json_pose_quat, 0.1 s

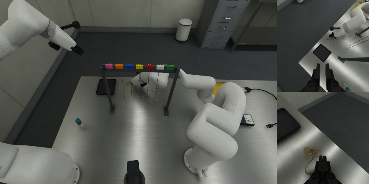R 638 -59 28, 51 40 -76, 61 -79 0, 2. L 566 231 378, 28 -44 -85, -85 -53 0, 13. Camera -85 -9 802, 62 -7 -78, -11 -99 0
{"right": {"position": [0.638, -0.059, 0.028], "rotation": [0.112, -0.888, -0.303, -0.328], "gripper": 0.002}, "left": {"position": [0.566, 0.231, 0.378], "rotation": [0.131, 0.841, -0.467, 0.239], "gripper": 0.013}}

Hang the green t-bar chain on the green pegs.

{"right": {"position": [0.637, -0.059, 0.025], "rotation": [0.112, -0.888, -0.304, -0.325], "gripper": 0.000}}
